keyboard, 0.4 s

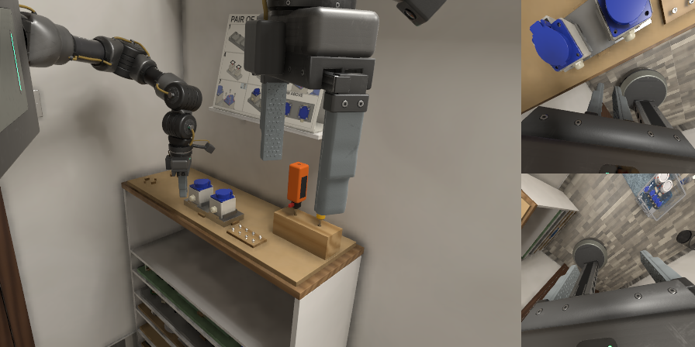R 35 104 292, 0 100 0, 32 0 -95, 110. L -213 458 1032, 2 100 4, 9 3 -100, 17. Base. Camera 570, 2 35 94, 100 -5 0

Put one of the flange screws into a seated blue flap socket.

L> d90 f34 s40 e23 j3
